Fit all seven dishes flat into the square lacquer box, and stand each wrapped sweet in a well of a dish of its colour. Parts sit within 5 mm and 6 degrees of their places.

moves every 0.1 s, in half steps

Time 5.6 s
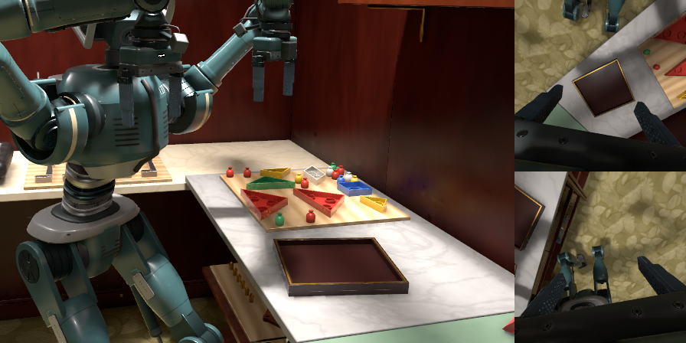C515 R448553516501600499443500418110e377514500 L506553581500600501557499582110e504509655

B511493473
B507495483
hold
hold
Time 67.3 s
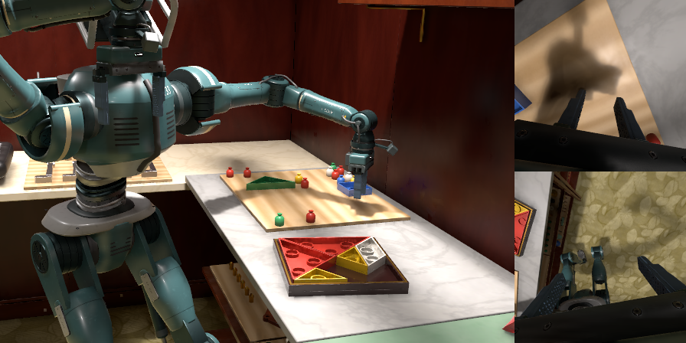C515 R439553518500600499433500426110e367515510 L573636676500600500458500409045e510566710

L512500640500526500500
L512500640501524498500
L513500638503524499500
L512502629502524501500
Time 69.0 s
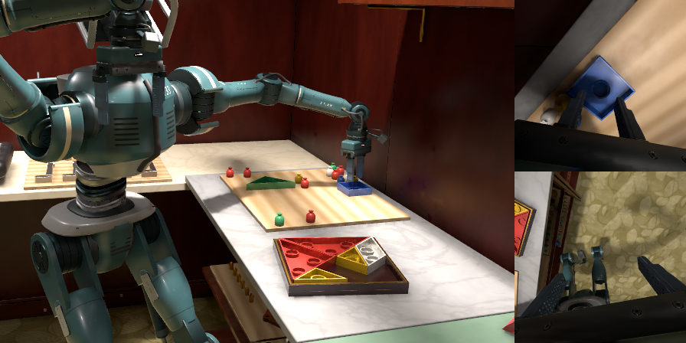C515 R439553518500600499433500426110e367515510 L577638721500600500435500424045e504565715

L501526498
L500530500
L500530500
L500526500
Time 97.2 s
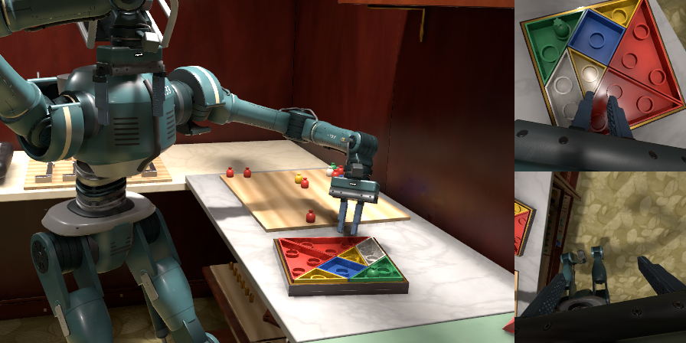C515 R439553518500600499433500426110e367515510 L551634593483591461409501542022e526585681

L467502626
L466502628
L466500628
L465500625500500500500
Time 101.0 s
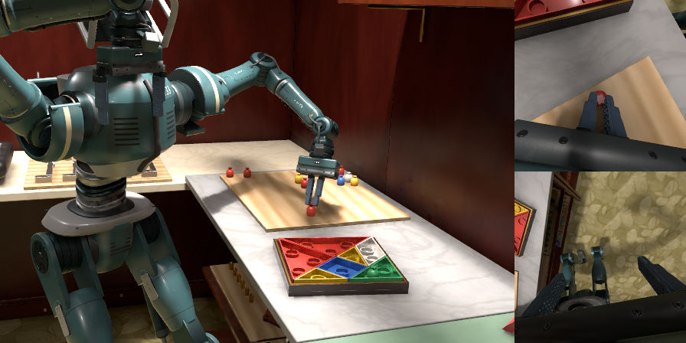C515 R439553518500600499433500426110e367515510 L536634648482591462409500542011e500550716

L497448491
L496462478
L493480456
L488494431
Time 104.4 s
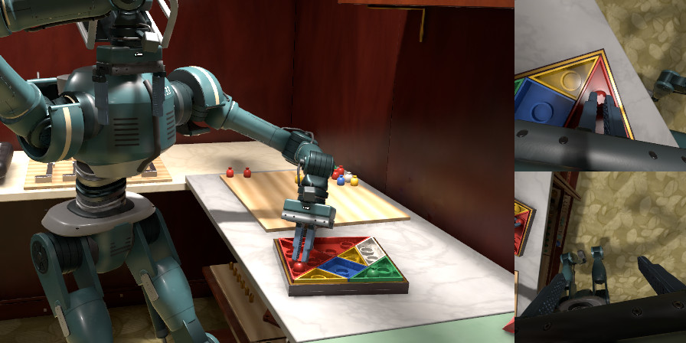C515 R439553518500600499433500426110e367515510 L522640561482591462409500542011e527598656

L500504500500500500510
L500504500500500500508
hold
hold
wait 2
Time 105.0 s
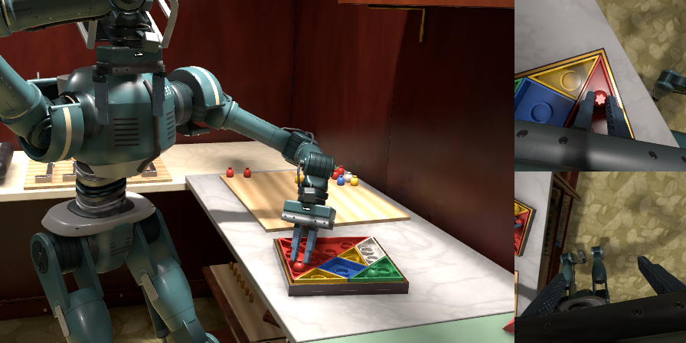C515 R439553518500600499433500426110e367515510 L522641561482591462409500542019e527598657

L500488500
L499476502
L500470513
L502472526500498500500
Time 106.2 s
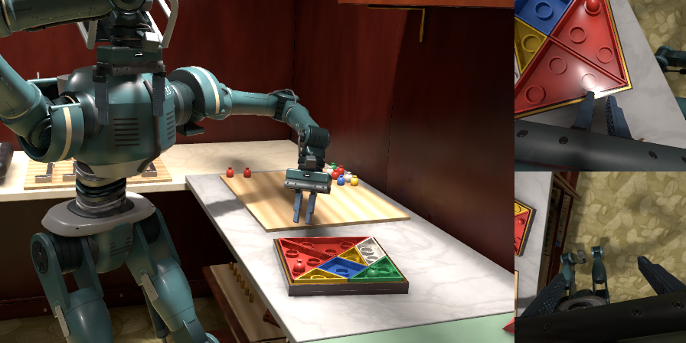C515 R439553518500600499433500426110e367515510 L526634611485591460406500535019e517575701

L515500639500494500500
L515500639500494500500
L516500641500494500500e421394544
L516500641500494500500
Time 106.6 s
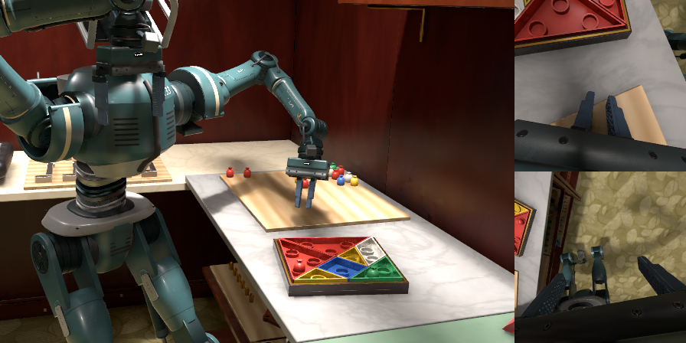C515 R439553518500600499433500426110e367515510 L529634641487590459405500530019e501549715

L514500641500494500500
L513502638502494501500
L513502638502496501500
L513502638502496501500
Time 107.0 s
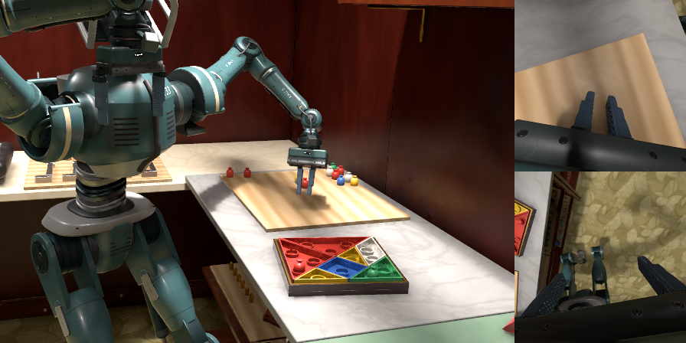C515 R439553518500600499433500426110e367515510 L532634670489590459403500526019e486539720

L513502638500496500500
L514502641501494498500
L513500638503494499500
L513500638502494501500
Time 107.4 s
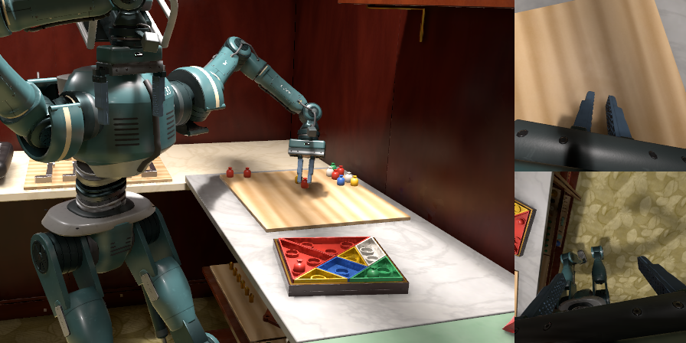C515 R439553518500600499433500426110e367515510 L534634700491591459402500521019e479540723

L512502634
L513502626500496500500
L512502602502496501500
L509502578502496501500
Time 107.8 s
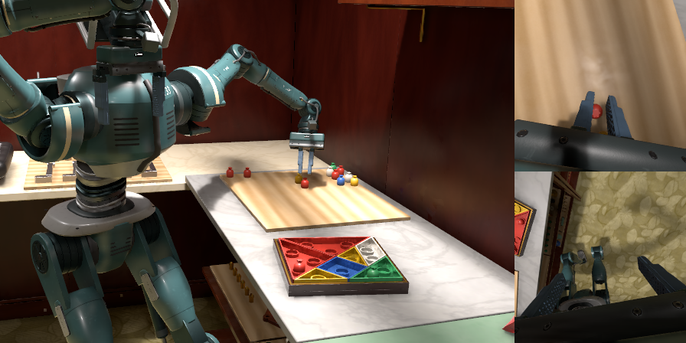C515 R439553518500600499433500426110e367515510 L537634725492590458402500518019e480545725

L504506547
L503508524
hold
hold
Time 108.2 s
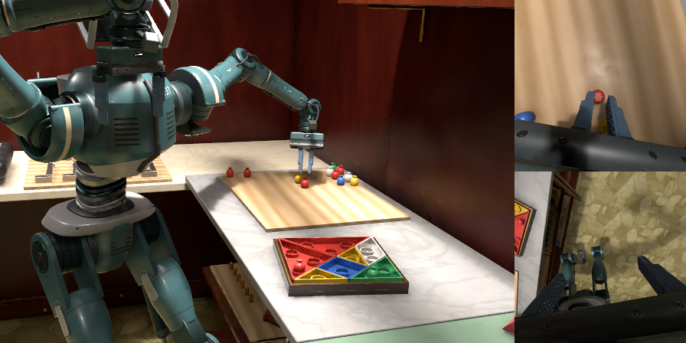C515 R439553518500600499433500426110e367515510 L537635729492591458402500517019e482548725

L500502500
hold
hold
L503506499501498498500
L503514497
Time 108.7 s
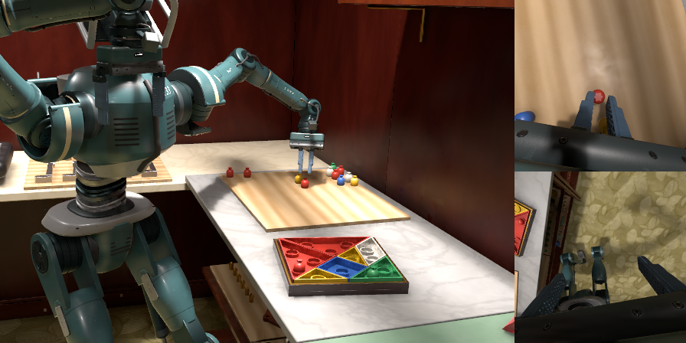C515 R439553518500600499433500426110e367515510 L537636729493591459401500517019e482548725

L501518496
L501520498
L499516502
L500512500
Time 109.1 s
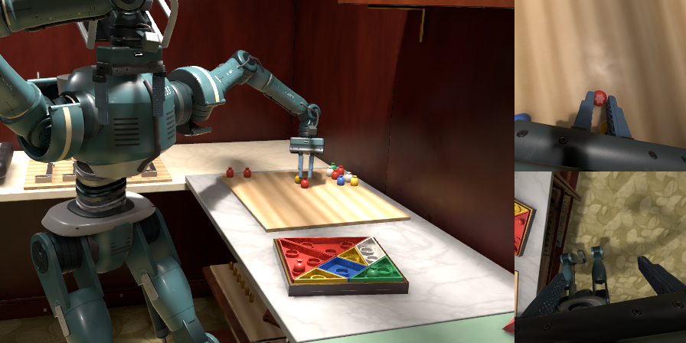C515 R439553518500600499433500426110e367515510 L537640729493591459401500517019e484550725

L500506500
hold
hold
hold
L500500500500500500481
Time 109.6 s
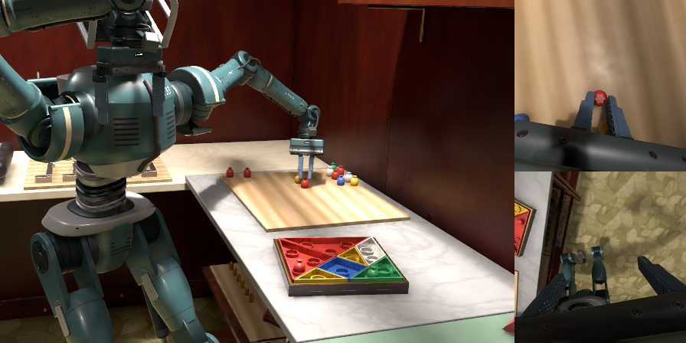C515 R439553518500600499433500426110e367515510 L537640729493591459401500517019e484550725

hold
hold
hold
hold
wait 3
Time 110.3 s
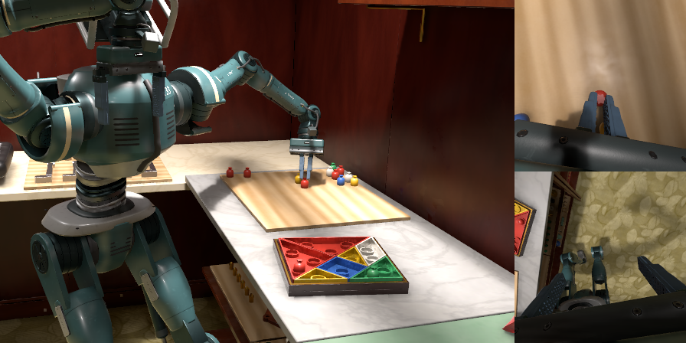C515 R439553518500600499433500426110e367515510 L537640729493591459401500517012e484550725

L500488500
L500476500
L500458500
L499446497e478480504
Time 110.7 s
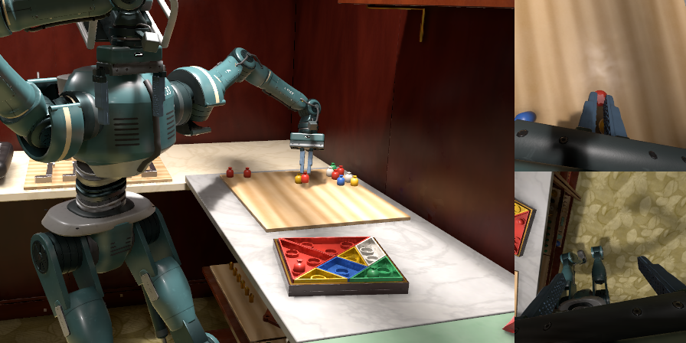C515 R439553518500600499433500426110e367515510 L538634729493591459401500516012e482548725

L498450487500502500500
L498464472500504500500
L498482445497508501500
L496494419497512501500
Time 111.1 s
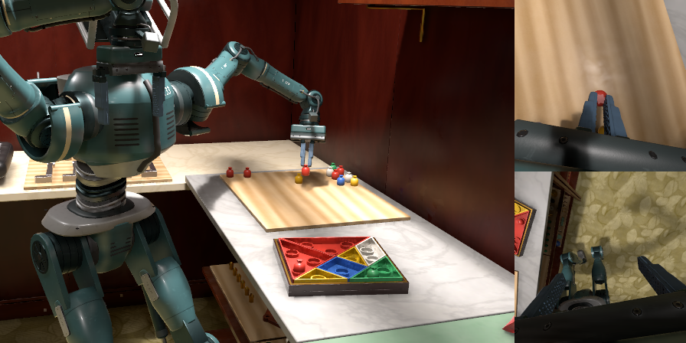C515 R439553518500600499433500426110e367515510 L537628721491591459402500521012e478543725

L494500391500516500500
L494500372500518500500
L493498363500520500500
L493498362500520500500
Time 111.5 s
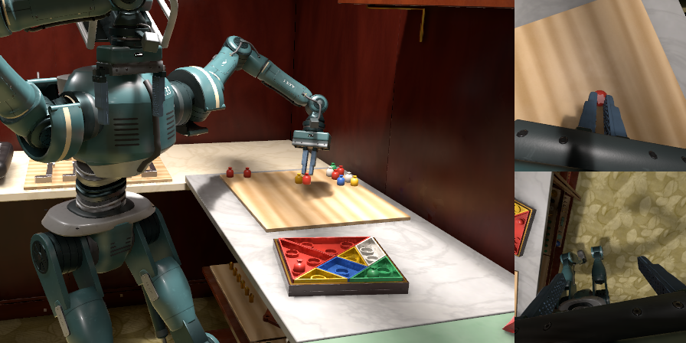C515 R439553518500600499433499426110e367515510 L536627694486591461406500534012e479539723

L494500360498520499500
L495500362497520501500
L494500360497522501500
L493498362500520500500
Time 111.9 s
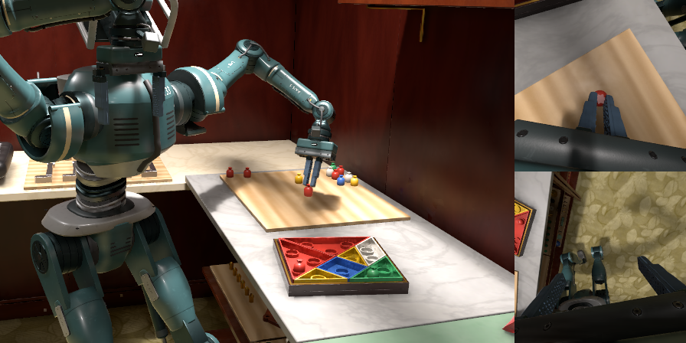C515 R439553518500600499433499426110e367515510 L535628664479591463412500548012e489541720

L493498363500520500500
L493498363500520500500
L493500362498520499500
L493500362498520499500
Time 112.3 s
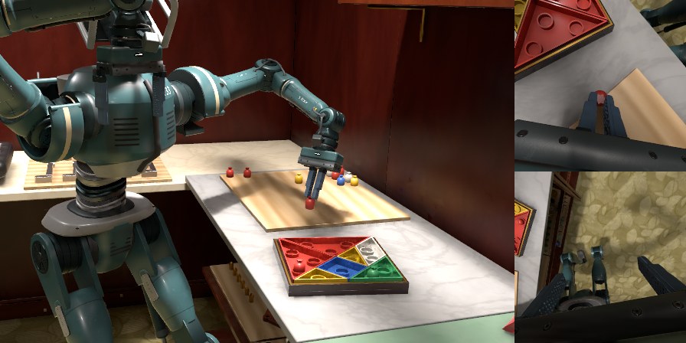C515 R439553518500600499433500426110e367515510 L534628635475591467421500561012e504554714

L493500362500520500500
L493498362500520500500e577620409
L493498362498520499500e569604388
L493498362498520499500e561580372
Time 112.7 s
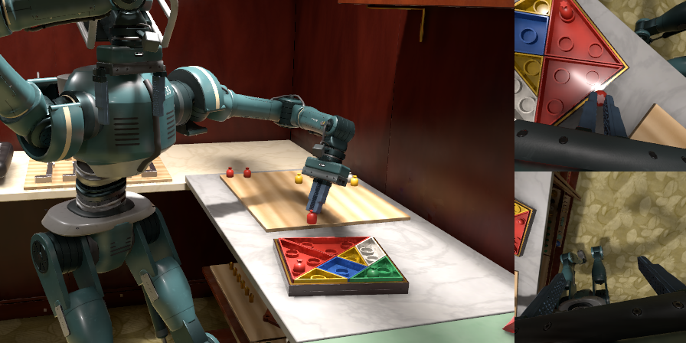C515 R439553518500600499433500426110e367515510 L533627605470591471431500572012e521579695

L493500363500520500500
L492500372500518500500
L494504393500516500500
L496510419498512499500
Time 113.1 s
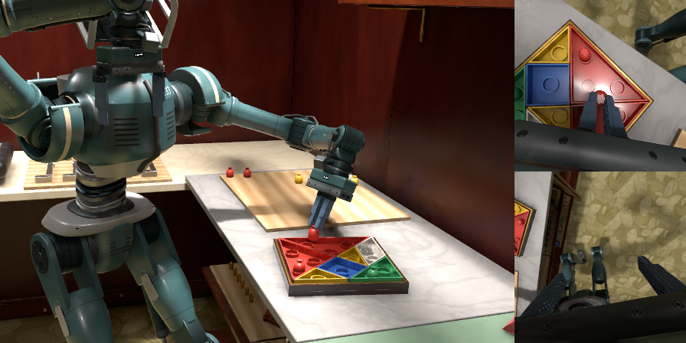C515 R439553518500600499433500426110e367515510 L532628580466591475440499580012e529589667

L497524449498508499500
L498536472
L499534489
L499524497
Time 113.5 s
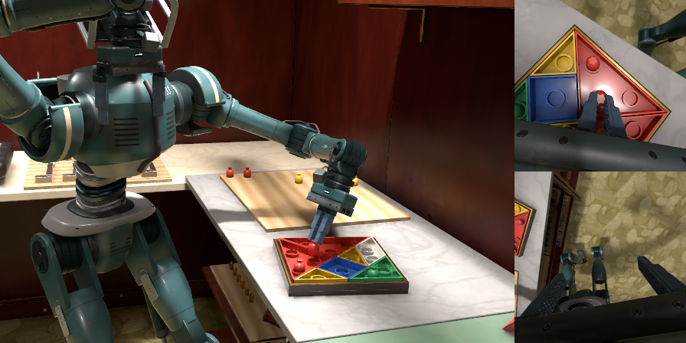C515 R439553518500600499433500426110e367515510 L531634575465591476442500582012e529592659

L501512503
hold
L500500500
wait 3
L504506499
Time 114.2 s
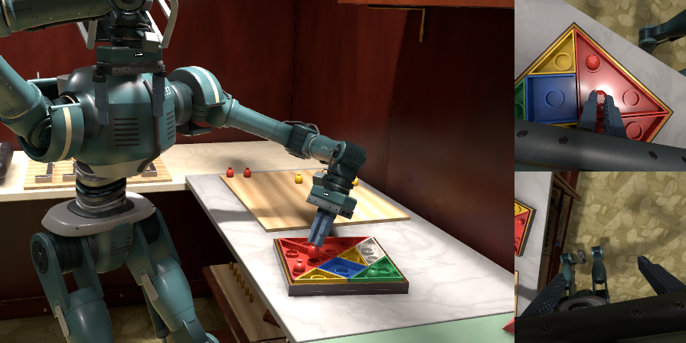C515 R439553518500600499433500426110e367515510 L531635575465591475442500582012e529593660

L506514500
L504516501
L500514500
L500514500
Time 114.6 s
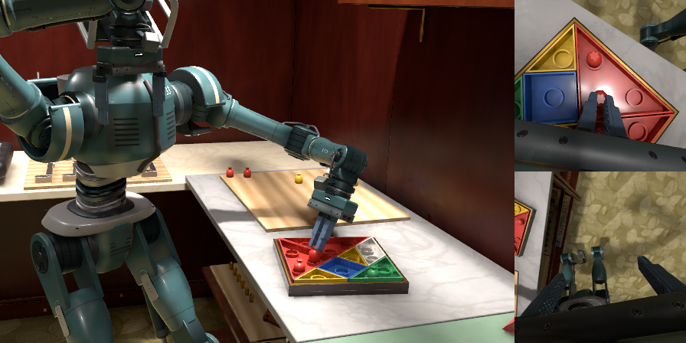C515 R439553518500600499433500426110e367515510 L532638575465590475442500582012e529594660

L500514500
L500510500
hold
L500502500
hold
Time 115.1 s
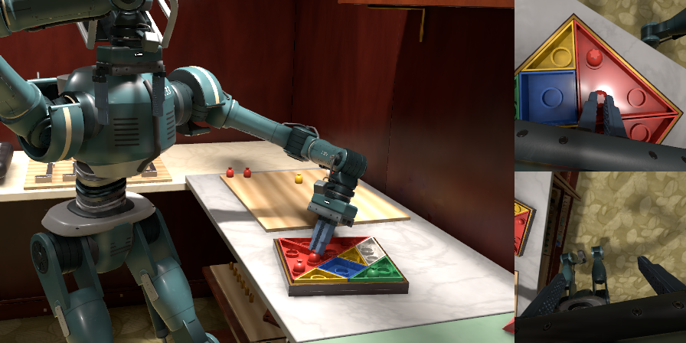C515 R439553518500600499433500426110e367515510 L532640575465591475442500582012e528595660

hold
L500502500500500500510
L500502500500500500508
hold
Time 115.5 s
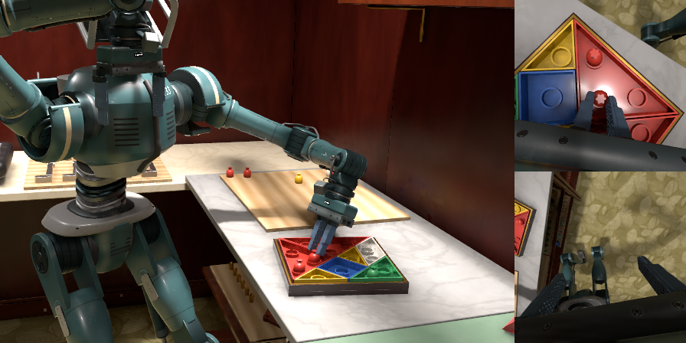C515 R439553518500600499433500426110e367515510 L532641575465590475442500582020e528595660

hold
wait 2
L500488500
L499478502
L503470511501498498500
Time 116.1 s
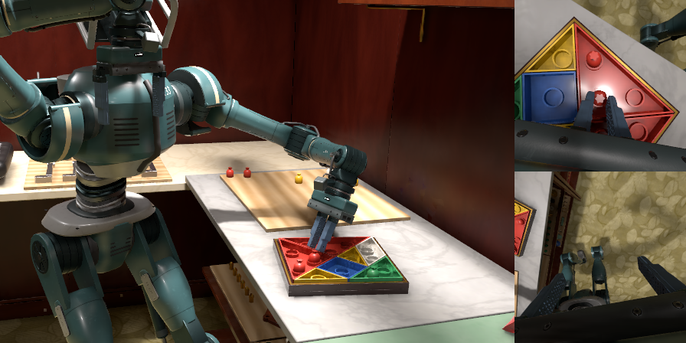C515 R439553518500600499433500426110e367515510 L532638575465591475442500582020e529594660

L507470525
L512480550503494497500
L518494577504490495500
L524502604506486495500
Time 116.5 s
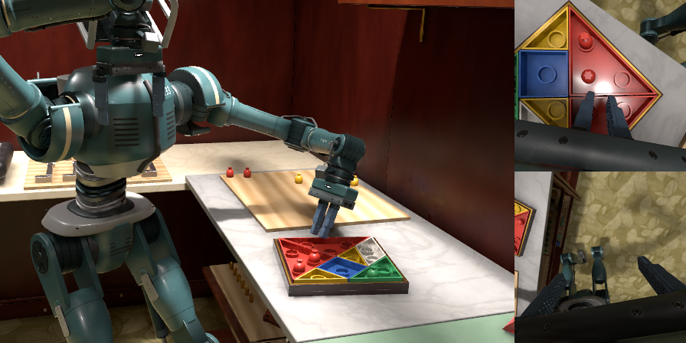C515 R439553518500600499433500426110e367515510 L535634588470592475438500578020e528590670

L528502624506482494500
L531500635507480492500
L530500637506482494500
L531500635508482494500
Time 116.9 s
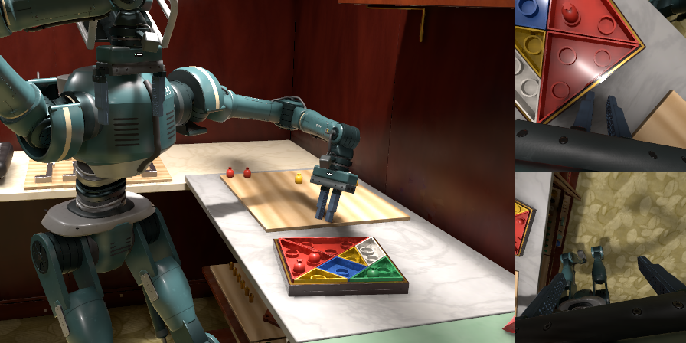C515 R439553518500600499433500426110e367515510 L541634617478595476427500569020e521580694

L531502634508482494500
L533502636508482494500
L531500635508482494500
L532500638511480493500
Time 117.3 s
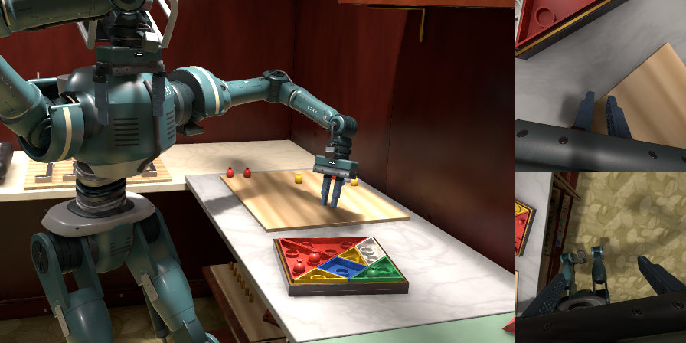C515 R439553518500600499433500426110e367515510 L547634646486597479419500558020e510562710

L531502635510480495500
L532502638510482495500
L531500635508482494500e460454519
L532500638510482495500e465468516
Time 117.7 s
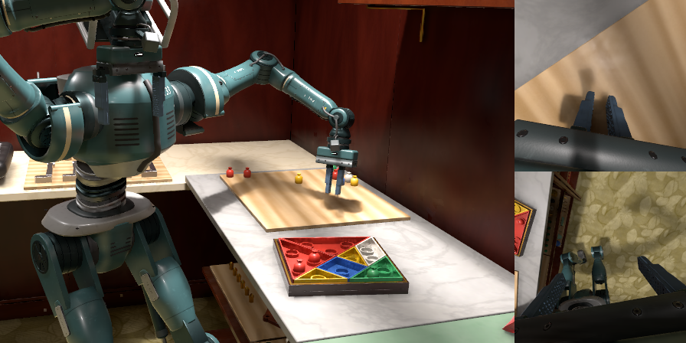C515 R439553518500600499433500426110e367515510 L554634675492598484411500546020e500549716

L530500637510482495500e473480512
L530502637509480497500
L531502635509480497500
L531502635512482495500
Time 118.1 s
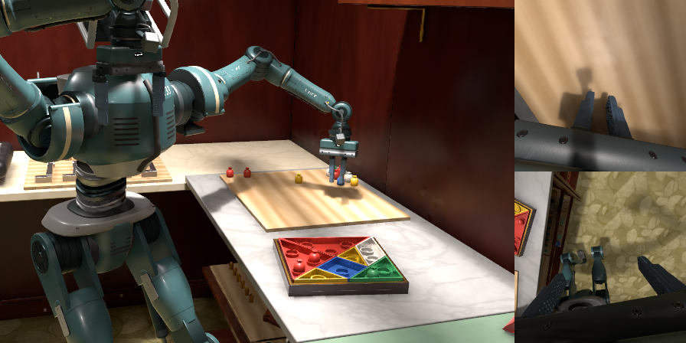C515 R439553518500600499433500426110e367515510 L560634704497599490406500534020e496546718

L530500637512482495500
L529500633511482497500
L528502624509482499500
L524502602509486499500
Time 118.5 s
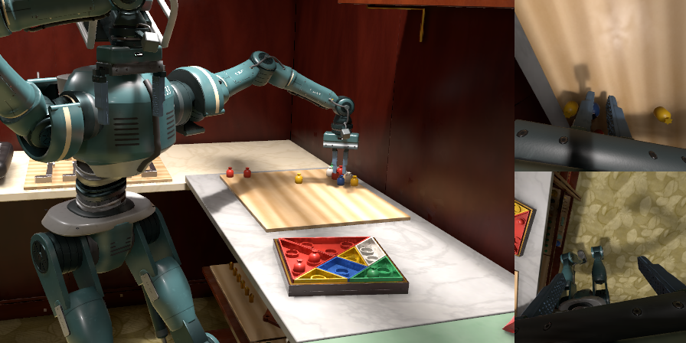C515 R439553518500600499433500426110e367515510 L566634732499600497402500521020e498549717

L518502575507490498500
L511506545504494499500
L507510523504496499500
L504510508
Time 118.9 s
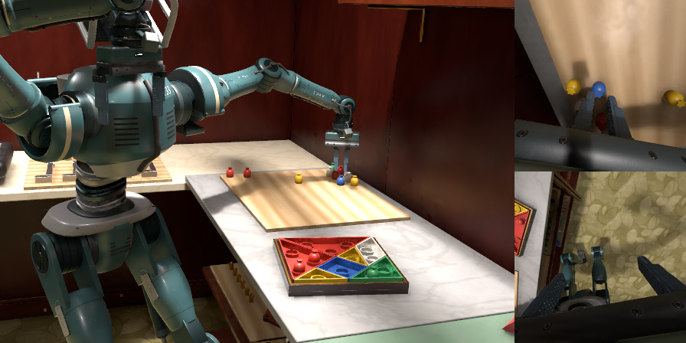C515 R439553518500600499433500426110e367515510 L568635740500600500401500517020e502554715

hold
hold
hold
L503506499
L504512499498500499500
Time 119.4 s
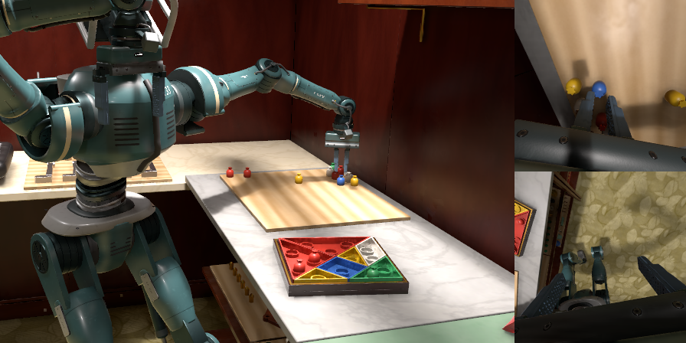C515 R439553518500600499433500426110e367515510 L568636740500600501401500517020e503555715

L504518499
L502520501
L500518500
L500512500
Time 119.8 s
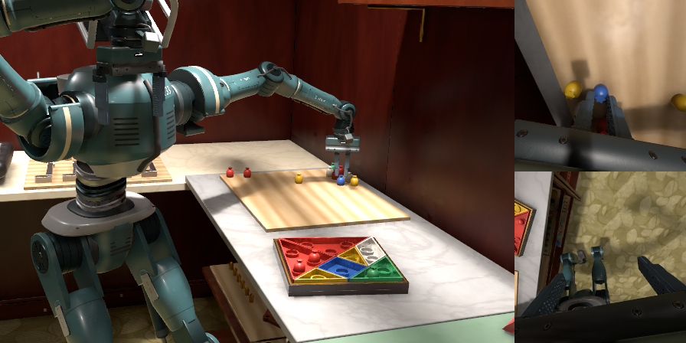C515 R439553518500600499433500426110e367515510 L569640740500600500401500517020e504557714

hold
hold
hold
L500500500500500500481
hold
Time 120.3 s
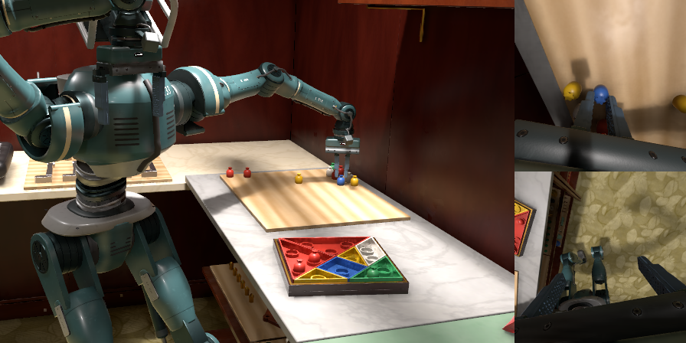C515 R439553518500600499433500426110e367515510 L569640740500600500401500517017e504557714

hold
hold
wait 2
L500490500
L498476499
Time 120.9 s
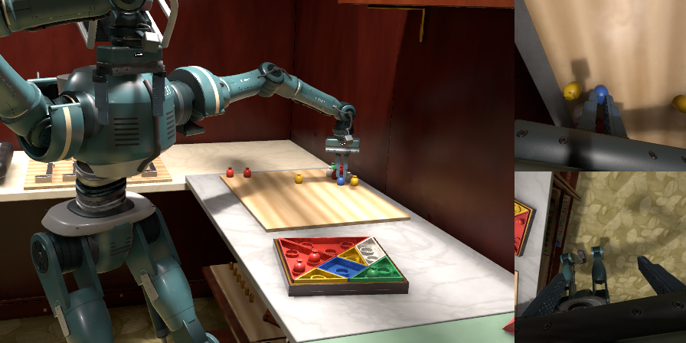C515 R439553518500600499433500426110e367515510 L569640740500600500401500517012e504557714

L497456501
L499446497
L499450489
L498464474
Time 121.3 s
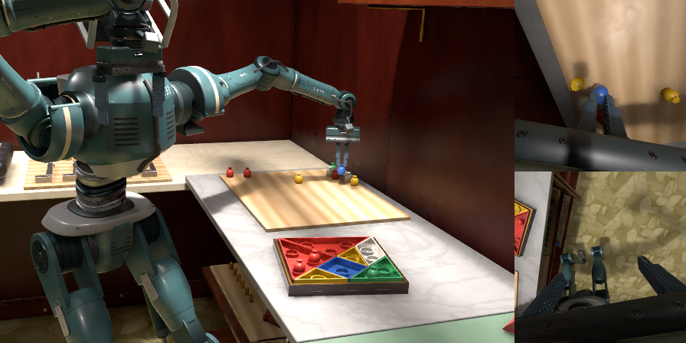C515 R439553518500600499433500426110e367515510 L569630739500600500401500517012e501552716

L493482450
L489494423
L487498395e479474506
L484498378
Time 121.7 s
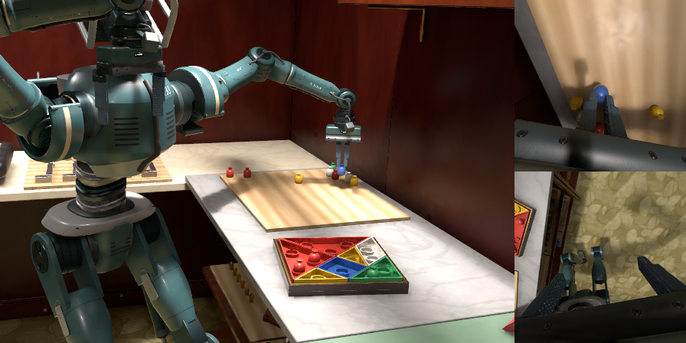C515 R439553518500600499433500426110e367515510 L567628724500600500401500517012e497546717

L481500366
L479500366
L481500362
L481500366499500502500
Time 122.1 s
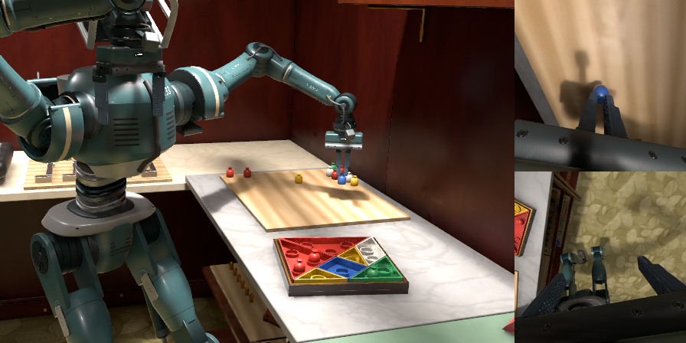C515 R439553518500600499433500426110e367515510 L563628695501600500401501517012e497543716

L482500364
L482500364
L482500364
L480500364
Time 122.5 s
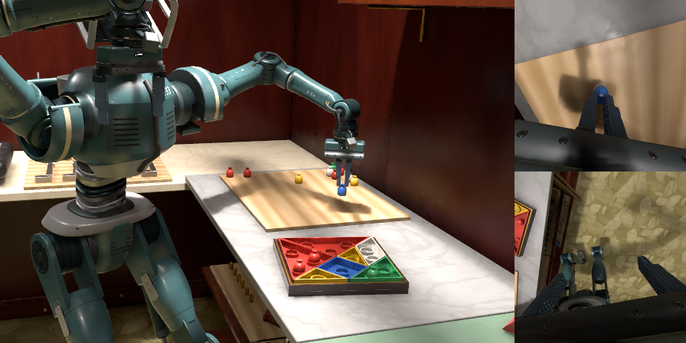C515 R439553518500600499433500426110e367515510 L559628666500600500401500517012e505551713

L481502366
L482500364499500502500e561624446
L482500364e559622424
L482498364e555608404
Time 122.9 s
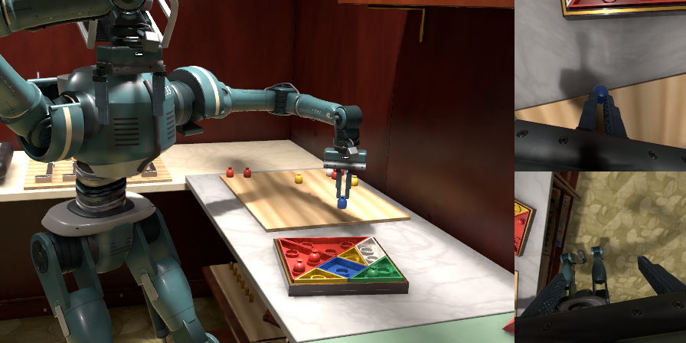C515 R439553518500600499433499426110e367515510 L556628638500600500401500517012e517574702

L480502364
L482500364
L482500364e540536380
L482500364e535508383
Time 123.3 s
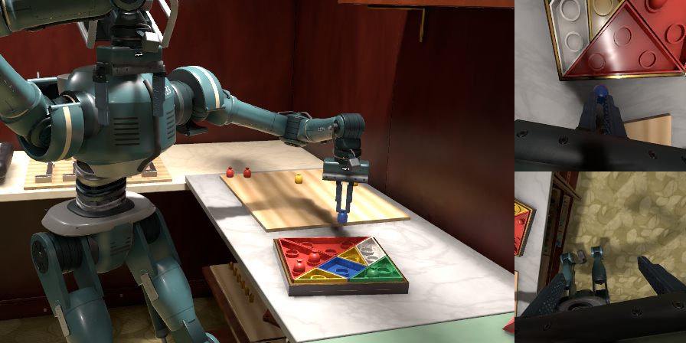C515 R439553518500600499433499426110e367515510 L552628609500600500401500517012e527589677

L480500364e527498381
L479500366e519492380
L482500371e510486382
L485500376e499488384
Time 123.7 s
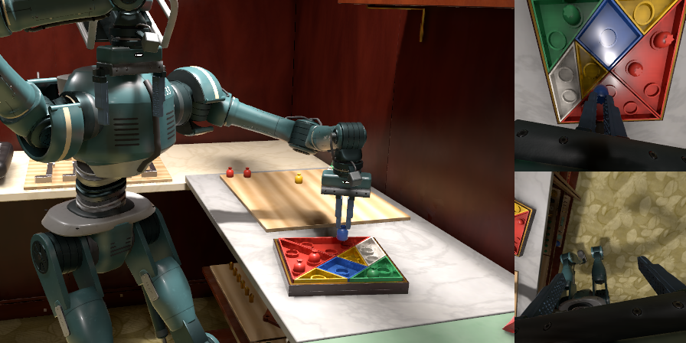C515 R439553518500600499433499426110e367515510 L548628580500600501401500517012e531588651

L486504397
L489514421
L495528450
L497538476
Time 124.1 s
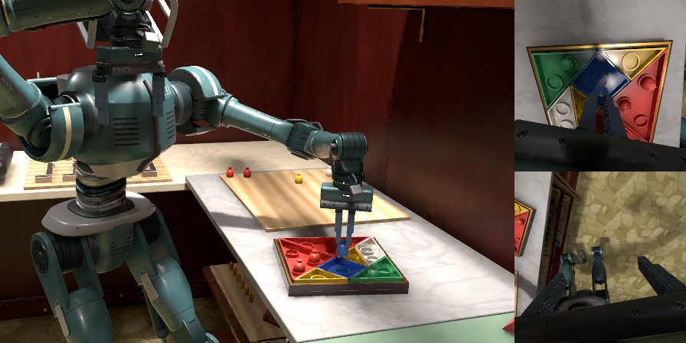C515 R439553518500600499433500426110e367515510 L546630563500600500401500517012e529587634

L499534491
L499524497
L500512500
hold
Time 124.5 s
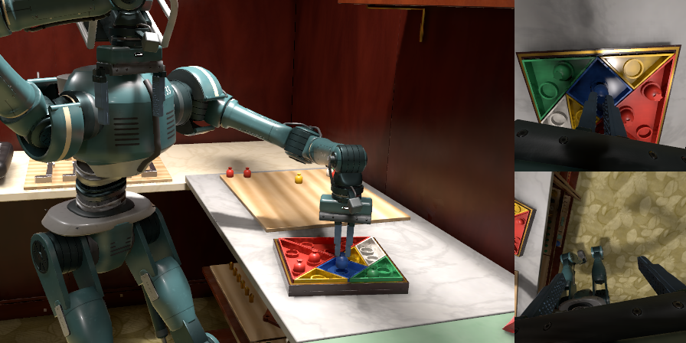C515 R439553518500600499433500426110e367515510 L546636561500600500401500517012e528589634

hold
hold
L502506501
L503512503
L503514503
